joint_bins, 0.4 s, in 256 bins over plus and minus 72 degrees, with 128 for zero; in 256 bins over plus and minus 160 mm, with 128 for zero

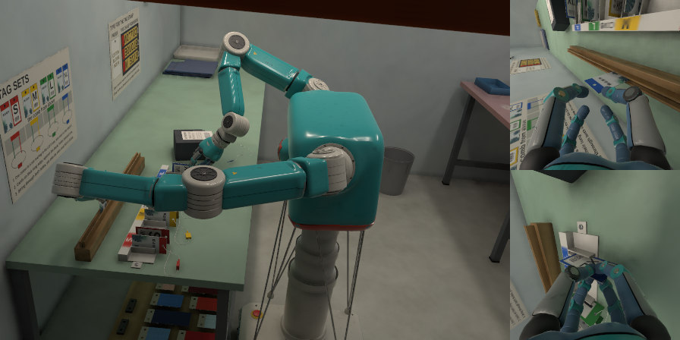R joints 117 37 -111 128 -124 69 172, 439 -96 48, 61 -3 -79, -55 71 -45, 0, tips 0 -6 124, 7 0 123, 0 7 123, -7 0 124. L joints 83 49 -68 37 -35 81 139, 648 249 146, 9 -83 -55, -72 33 -61, 30, tips 0 22 123, 21 0 123, 0 -21 123, -21 0 123. Torso joints 315. Base. Camera 228 1302 788, 0 -89 -46, -100 -5 8

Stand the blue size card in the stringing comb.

128 128 128 128 128 128 128 6 129 112 137 143 128 136 130 140 134 113 128 136 125 126 128 131 128 123 127 61 128 128 128 128 128 128 128 128 128 128 128 128 128 128 128 128
